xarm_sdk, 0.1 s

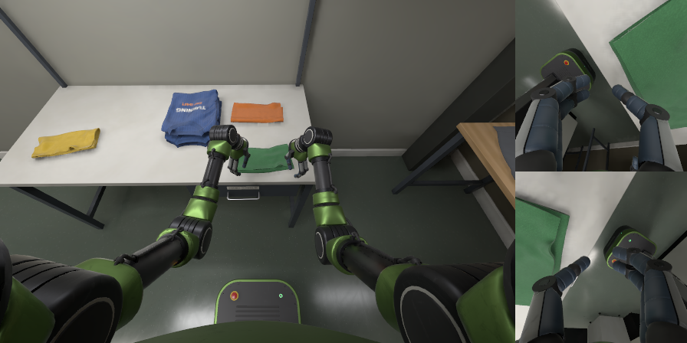R 605 -160 889, -18 1 -98, -80 -59 14, 32, tips 0 -25 145, 12 24 146, -12 24 146. L 615 75 889, -18 0 -98, 79 -60 -15, 31, tips 0 25 146, 12 -24 147, -12 -24 147. Base. Head 0 57. Camera 107 0 1663, 54 0 -84, 0 -100 0
right.set_servo_cartesian([604.8, -160.0, 889.4, 172.1, 6.4, -54.6])
right.set_gripper_position(213)
right.move_thumb(0.0, -24.7, 145.3)
right.move_index(11.5, 24.3, 146.3)
right.move_middle(-11.5, 23.7, 146.3)
left.set_servo_cartesian([615.0, 75.2, 889.2, -171.6, 6.2, 53.9])
left.set_gripper_position(211)
left.move_thumb(0.0, 24.7, 145.6)
left.move_index(11.5, -23.7, 146.6)
left.move_middle(-11.5, -23.8, 146.8)
base.move(0.0, 0.0, 0.0)
head.move(0.0, 57.3)

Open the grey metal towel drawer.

right.set_servo_cartesian([603.4, -160.0, 890.2, 172.2, 6.3, -54.6])
right.set_gripper_position(214)
right.move_index(11.5, 24.6, 146.0)
right.move_middle(-11.5, 23.6, 146.3)
left.set_servo_cartesian([608.9, 75.1, 888.7, -172.8, 5.2, 51.1])
left.set_gripper_position(257)
left.move_thumb(0.0, 29.7, 145.6)
left.move_index(11.5, -28.7, 146.6)
left.move_middle(-11.5, -28.8, 146.8)
